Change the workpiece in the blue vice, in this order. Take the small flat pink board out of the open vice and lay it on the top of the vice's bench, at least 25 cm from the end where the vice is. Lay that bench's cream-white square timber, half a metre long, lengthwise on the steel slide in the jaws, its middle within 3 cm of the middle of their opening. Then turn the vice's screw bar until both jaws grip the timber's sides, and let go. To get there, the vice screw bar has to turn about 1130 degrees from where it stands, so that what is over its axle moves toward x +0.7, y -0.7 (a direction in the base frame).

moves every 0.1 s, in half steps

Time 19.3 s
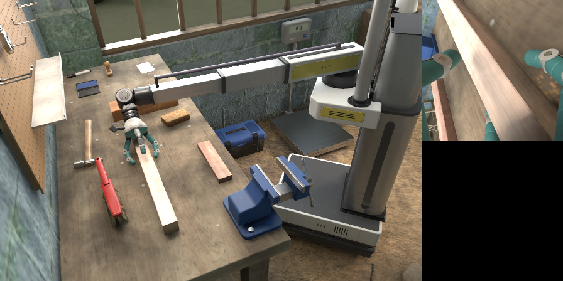C538 R425693484532551420481586548080t500452646i542524646m458523646e429662540

R502500500500502500500t500502500i498499500m502500500
Rt500505500i495497500m505498500
Rt500508500i493496500m508496500
Rt500510500i491495500m509494500
Rt500511500i490494500m510494500
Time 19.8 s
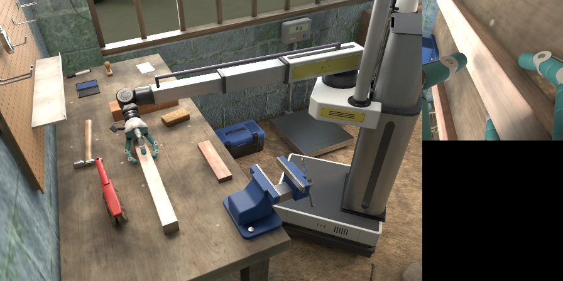C538 R426693484531551420482586548066t500459646i536521647m465520647e430662540

Rt500512500i490494500m510494500
Rt500512500i490494500m504498500
Rt500505498i492495497m510495497
Rt500514494i477487489m525486489
R502498500t500523487i464480477m538479477
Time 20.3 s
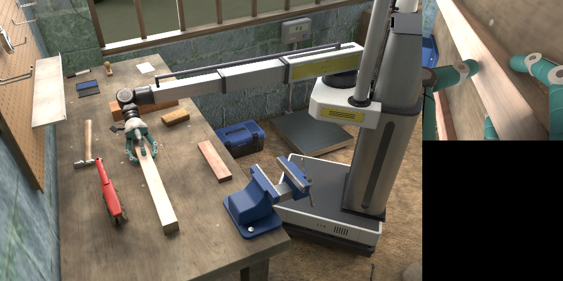C538 R425694484531551420482586548042t500477643i529513646m470514646e430662540

Rt500524486i461480473m541478473
Rt500515491
Rt500510495i460484475m540484475
Ri460484475m541485475
Rm541486475
Ri460485475
hold
Rm541487475
Ri459485474
Rt500509496i459486474m542487474
R501498502
Rm542488474
Rt500508496
hold
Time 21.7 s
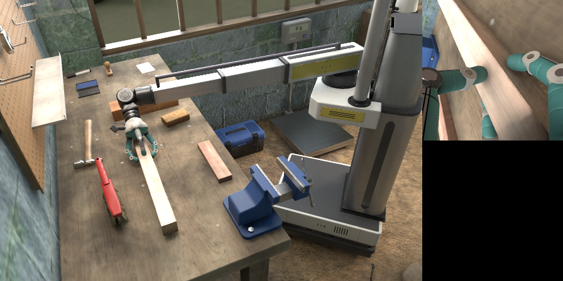C538 R426693484531551420482586548034t500485639i528510645m471511645e430662540

Ri458486473m543488473
R500496500t500507497
R500486500e498486500
R502472500e498472500
R501458502i458486472e500462500
R501444502t500506497e497456503
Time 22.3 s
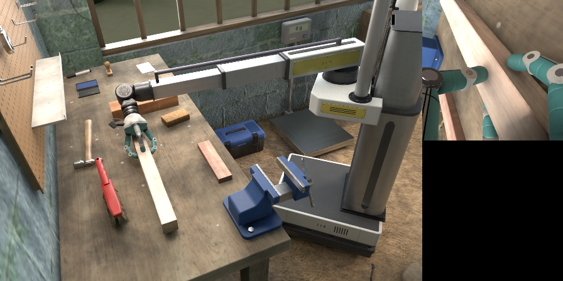C538 R426688484531552420481585549034t500486639i528511645m472512645e430657540

R500436502i457486472m543487472e497454505
R500436502t500505498e497454505
R500438500m544487472e497454505
R502438500500500500500e499454504
R502442500e499454504
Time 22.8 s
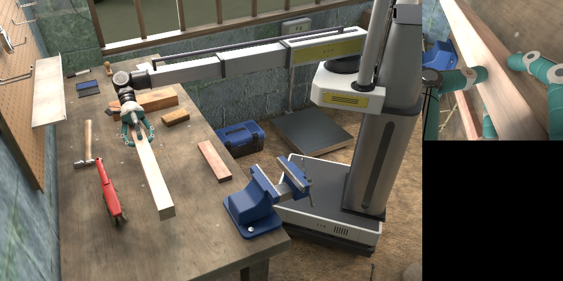C538 R426674484531550419482586547034t500485640i528511645m472512645e430644541

R500442502500500500500i457487472m544488472e497454503
R500440502t500504498e497454503
R500440502e499454504
R501442502i457487473m543488473e500454502
R502448500e500454502
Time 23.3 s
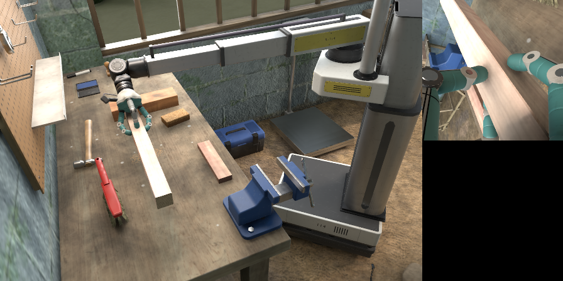C538 R426662484531551420482586547034t500485640i528511645m472512645e430632541

R502458500t500503499e500456498
R500472500498500500500i457487472m544488472e500472498
R500486502e500490500
Ri457488472e500498502
Rt500503499
Rt500502499
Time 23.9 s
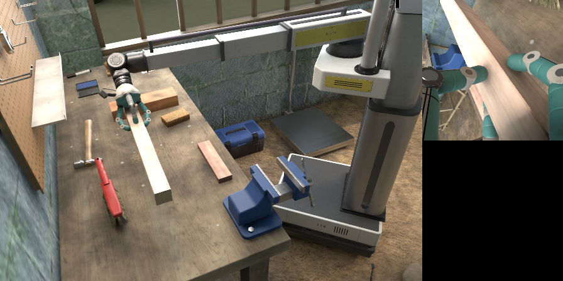C538 R426658484531552420482586548035t500485640i528511645m472512645e430626540

Rm544489473
R506492499
R517492496t500502500i457489473
R536490488494500499500m544489472
R560488479t500501500
R583488470494498499500
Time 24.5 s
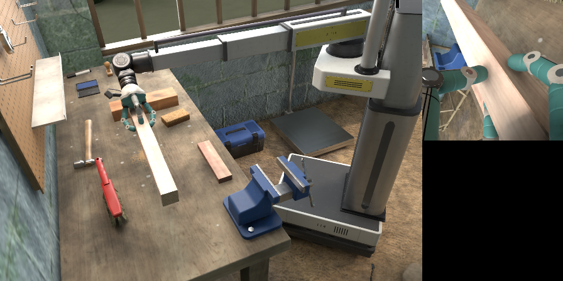C538 R430658482531551420482586548035t500485640i528511645m472513645e437626539

R601488464495498497500i456489472
R610488462495500497500
R612488460495500497500
R611490462494500499500i457489473
R610492460t500500501m544489472
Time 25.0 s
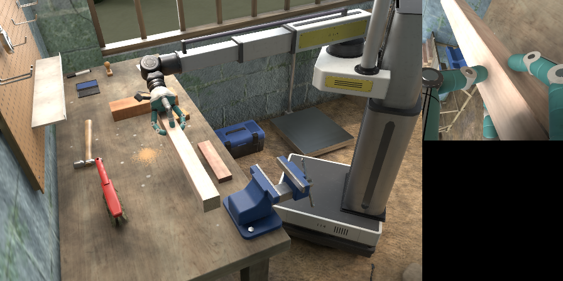C538 R460656471532549419482587546035t500485640i528512645m472513645e463626531

R612492460i456489473
R612492460i456489472
R611492462i457490473
R611492462t500499500i457490474m544490473
R611494462i458491475m543490474
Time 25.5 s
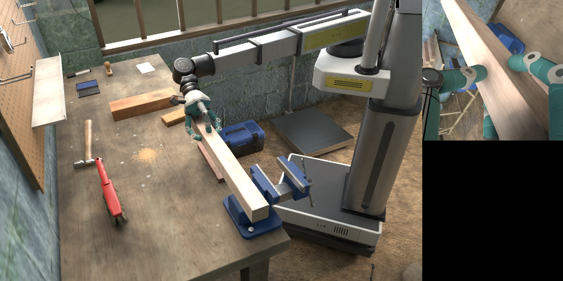C538 R490656461532549419482587545036t500484641i528512645m472513645e492626523

R611494462m543491474
R611494464i456490472m544490473
R611494464497498497500t500513491i462482476m539481475
R604496467499498498500
R587500471500498500500t500511493
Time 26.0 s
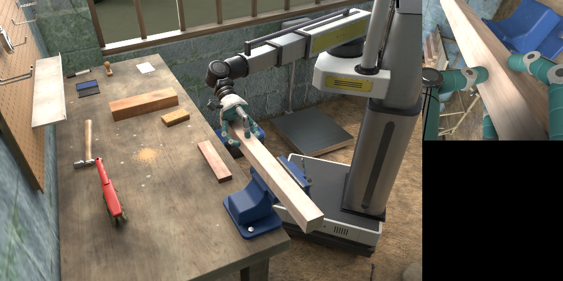C538 R519656451532549419482587546033t500487638i528510645m471511645e518626515

R562500480t500507496i461485475m540484474
R540498487498498500500t500503499i460486475m541485474
R522496495498500500500m541486474
R509496498i459487475
Rt500503499
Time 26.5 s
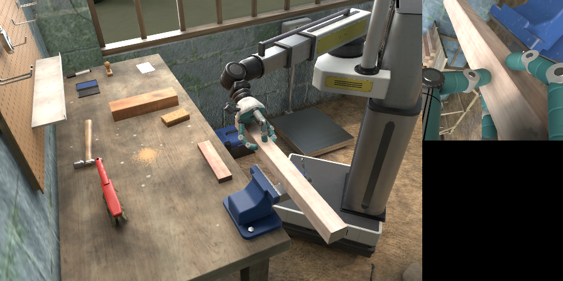C538 R529658448532551420481586548031t500490637i528509645m471510645e528626512

R500494502m542487474
Ri459488474
Rt500502500
Rt500501500m542487474
Rt500500501i459489475m541488474
Rt500499501i460490476m540489476
Ri460490477m539489477
Rt500498501i462491478m539490477
Rm539490478
Rt500498501i461491477m540490477
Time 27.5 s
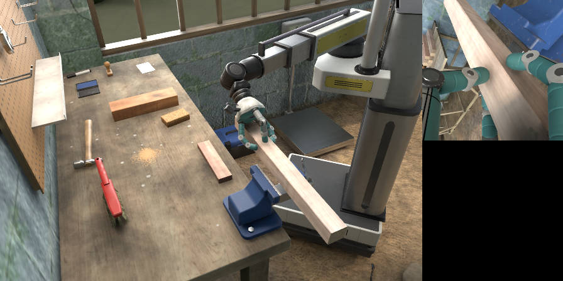C538 R528658448532551420481586548033t500487639i528509645m471510645e528626512

R502502500t500500501i460490476m541489475e500506502
R502516500t500501500i459490475m542489474e500522502
R500534500e498538501
R500546502i461491478m540490477e498546500
R500552502t500499501i461492479m539491478e500548500
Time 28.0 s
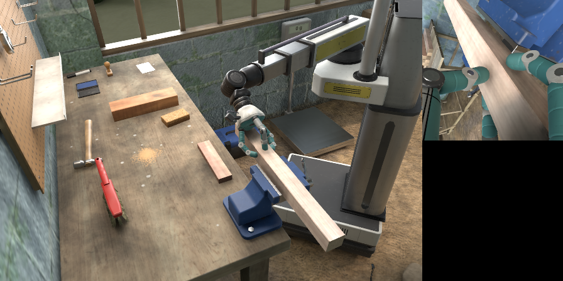C538 R529666448532552421481585548033t500487639i528509645m472510645e528633512

R500552502t500498501i462493480e500546498
R500546502m538492479e498546501
R500532502t500505496i467488482m534487481e497544505
R502516500497500497500
Rt500506496i466487481m535485480
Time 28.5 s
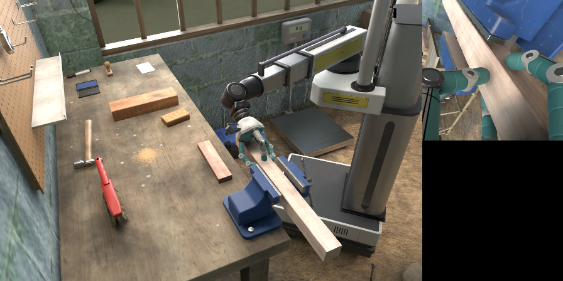C538 R529676448532552421481585548032t500488638i529508645m471509645e528644512

R501490502498500500500i464487479m536487479
Rt500506496i462486477m538486477
R500492502496500499500t500506496i461486476m539486476
R500494500498500500500t500505497i468486482m532486482
Rt500501499i487495495m514495495
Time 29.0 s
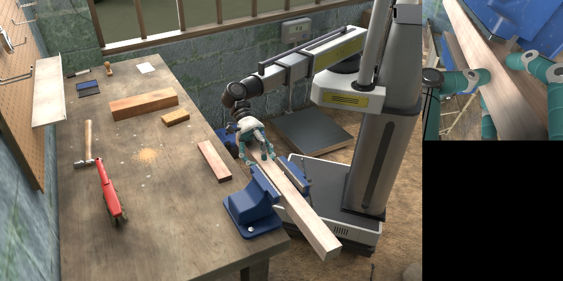C538 R529676448532552421481585548031t500489637i529508645m471509645e528644512

Rt500499501i500500501m500500501
Ri500501500m500501500
Rt500498501i500501500m500501500
Ri500500499m500500499
Rt500497500i501501499m499501499
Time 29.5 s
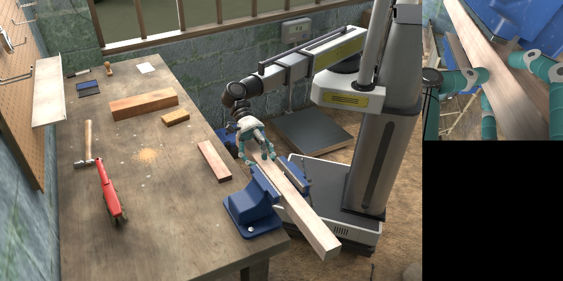C538 R529675448532551420481586547036t500487638i531510645m469510645e528644512

Rt500488503i504505500m495505500
Rt500479506i508509501m491510501
R500500500t500478507i507511501m493510501
Rt500483505i504507501m497507501
Rt500490503i500504501m501503501
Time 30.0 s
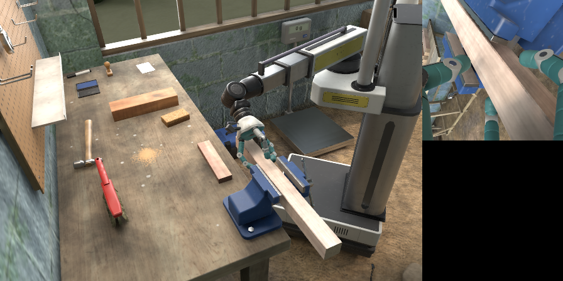C538 R529675448532551420481586547067t500462646i538520646m462521646e528644512

R500498500
R499490504496500499500t500494500i501502500m498502500
R498478510488498497500t500492500i505503500m495503500
R500456516472494506500i505503500
R506434518457490519500t500495500
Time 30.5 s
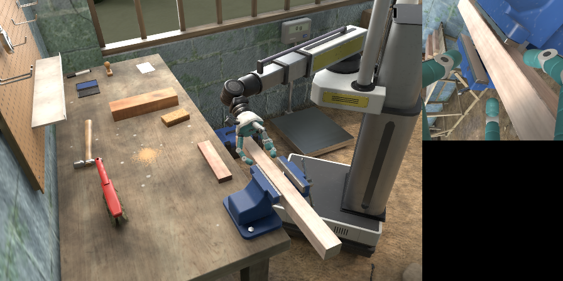C538 R529669450534540415478591534079t500453646i541524647m459524647e527644516

R524422512444488538500
R546422498439490558500
R567438485443494577500
R577458477452498590500
R580478473465500599500
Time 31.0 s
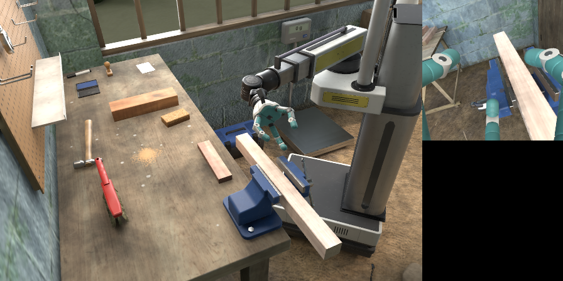C538 R543653447525515404425565491081t500451646i542524647m458524647e544644522

R582490474472502602500
R584496474480504604500
R586500473484504603500
R586506473490504604500
R586512473498502604500
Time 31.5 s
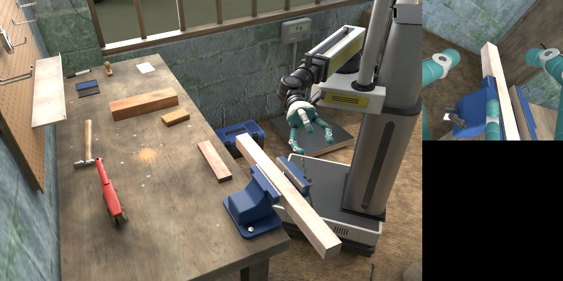C538 R565653440508515401404476488081t500451646i542524647m458524647e572644520

R586526473508500605500
R585538471517498603500
R578546473523494594500
R571548476528492583500
R567552479532488573500
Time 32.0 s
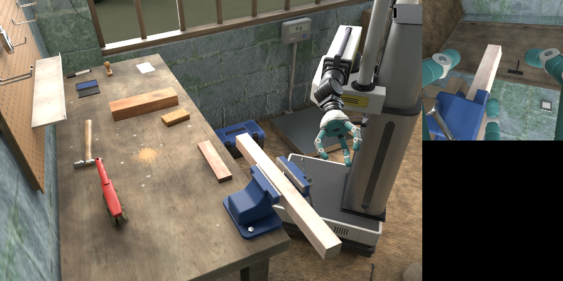C538 R583663434494530405448418477081t500451646i542524647m458524647e597644515

R567554479537486570500
R556548480533486559500
R541534485525488543500
R522522493517492524500
R509510498508496510500
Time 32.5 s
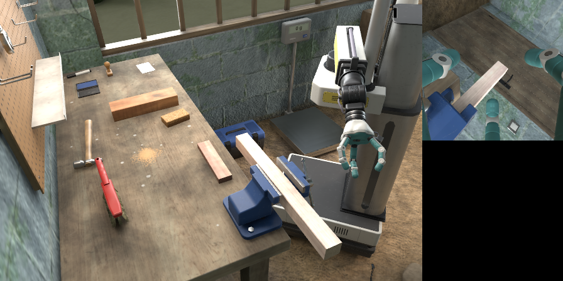C538 R596673430486548413493412452081t500451646i542524647m458524647e610644507

hold
hold
R500500500
hold
R500502500502500500500
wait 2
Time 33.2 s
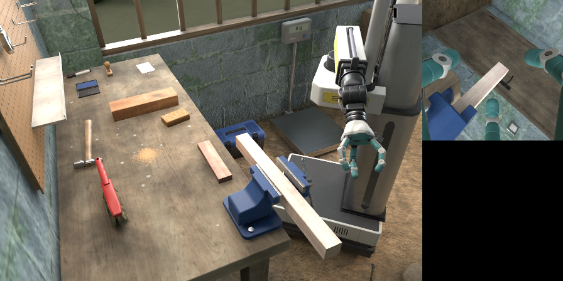C538 R596674430486549414494413452081t500451646i542524647m458524647e611644507

hold
Rt500497500i502502500m497502500
Rt500483501i515509500m485509500
Rt500461495i534520495m466520495
Rt500451486i544525487m454527485
Rt500458482i540523481m460523481
Rt500475485
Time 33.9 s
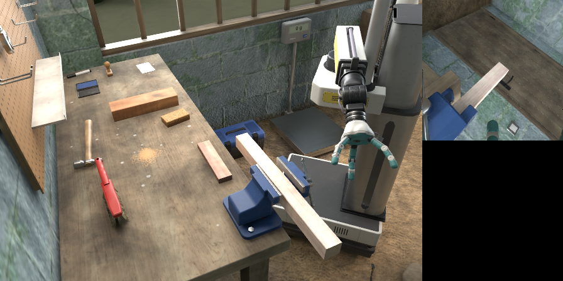C538 R596674430486549414494413452142t500409640i578545641m421546641e611644507

Rt500488491
Rt500494494
Rt500496495
Rt500499497
hold
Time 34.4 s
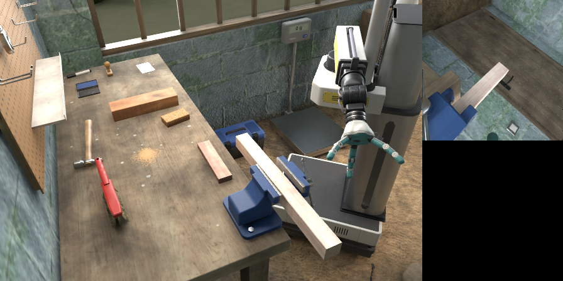C538 R596674430486549414494413452142t500392628i593554631m407554630e611644507

R500502500
R500512500e500512498
R500530500t500498499e500530498
R500548500e500544498
R500558500e499548496
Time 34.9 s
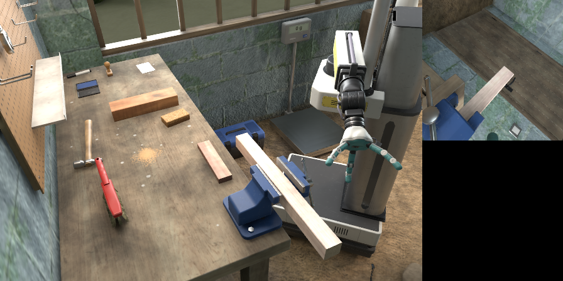C538 R596681430486549414494413451142t500391627i593554630m407554630e611649506

R500558500e499546496
R500554500e500546498
R500546500e500546500
R500534500e501542504
R500518500e501524502
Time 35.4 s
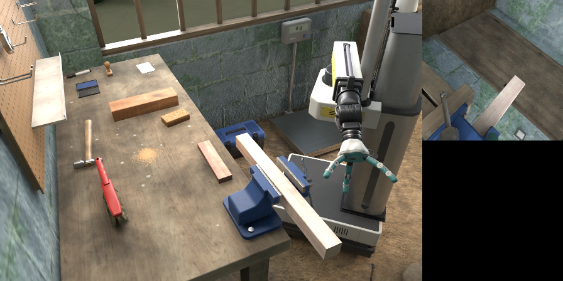C538 R596692430486549414494413452142t500391627i593554631m407554630e611661506

hold
hold
hold
hold
R493502503502504500500
R486504505502508500500
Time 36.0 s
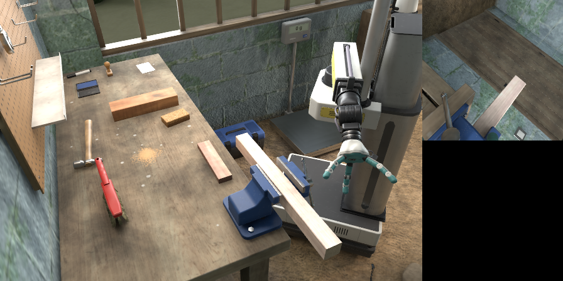C538 R595692430485549414494413451142t500391627i593554630m407554630e611662506

R476506505503512503500
R467508501505516503500
R459506490505518503500
R457504484503518505500
R467498492501514506500
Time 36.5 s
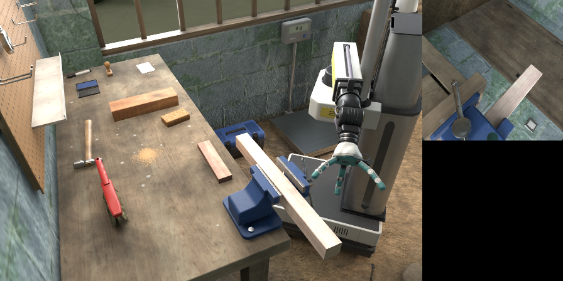C538 R586694429472552419489414449142t500391627i593554630m407554630e609662502

R479496511499510506500
R481496539499506504500
R476504560504506501500
R475528570514512493500
R478552567526514484500m497501498
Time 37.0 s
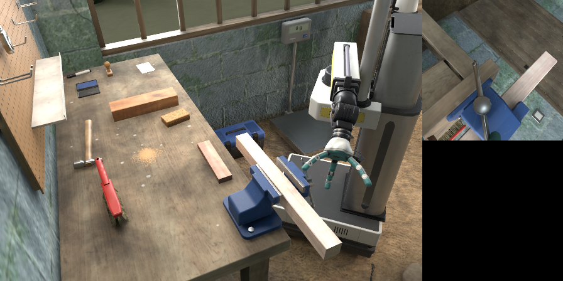C538 R580695439465554423487416447142t500391627i593554630m410559631e608662509

R489568555534506469500m494499497
R507572530533494456500m494496498
R525564481531494454500m496494500
R538548435528498461500m498492502
R544524399513500478500m500492504
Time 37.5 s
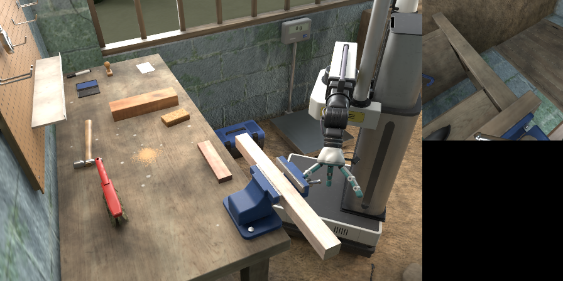C538 R582711442484580442467441427142t500391627i593554630m400558624e600662500

R545498387497496497500m503493505
R535464403476488517500m505495505
R520434433460480530500m508499506
R496420474456484537500m507505503
R475422511462496540500m502511499
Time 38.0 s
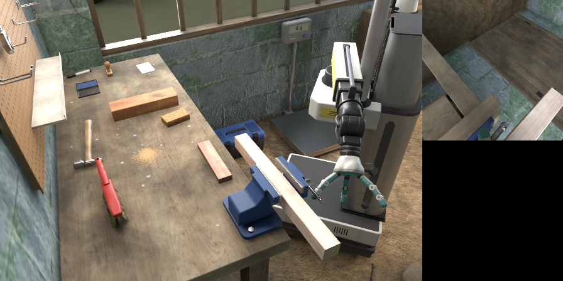C538 R588701423479563425479423440142t500391627i593554630m408538635e607662492

R460442548474506533500m497515494
R452466573489512522500m489518488
R452502590504514507500m483518482
R458532593518512494500m476516478
R473556580528506478500m471512475
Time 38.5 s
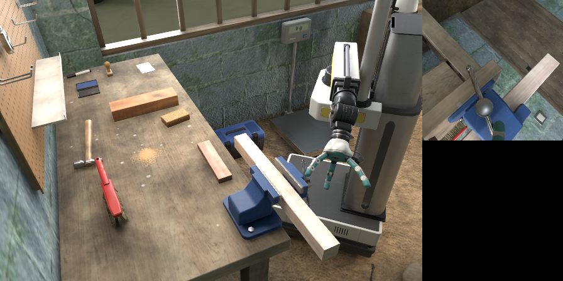C538 R580695437466554423487416447142t500391627i593554630m425555640e607662509

R489570557533500465500m470505475
R510572511535498455500m478498481
R529562462533500456500m491496492
R542540415524502469500m495496496
R546516390509500486500m498497499
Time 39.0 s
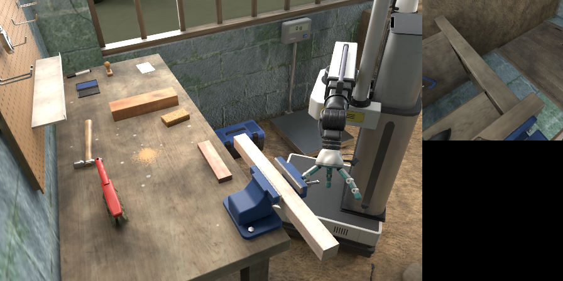C538 R581712440485581443465442427142t500391627i593554630m394559617e598662497

R544484389488492507500m502499501
R532454405470484524500m506502503
R511430443460484538500m510505504
R490418481459488544500m510510500
R470428524468498540500m504513493
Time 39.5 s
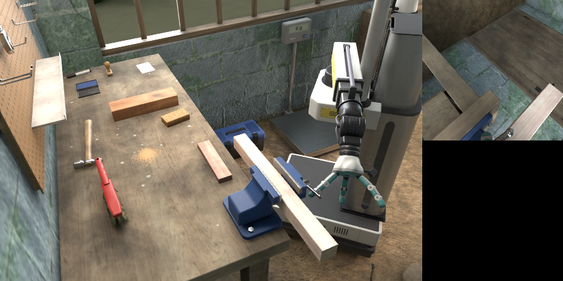C538 R586700422476561424479421443142t500391627i593554630m405546634e607662492

R455448559481508530500m496515485
R453480586494508515500m490514480
R457508603506504501500m484512475
R467538597520502486500m482507476
R482562576531502474500m482501479
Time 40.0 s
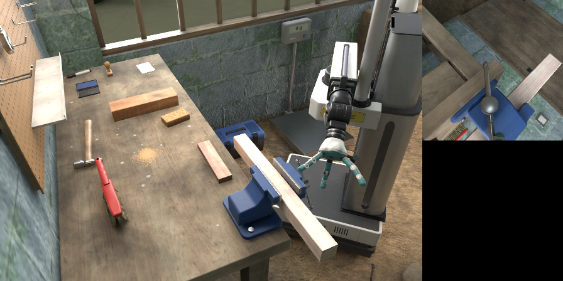C538 R577696439468555422487417446142t500391627i593554630m412563631e604662511

R501574533537504464500m487497485
R519570490537504457500m492495490
R534554442531504462500m496495494
R545536406521500472500m498497495
R545506387503498495500m499498495
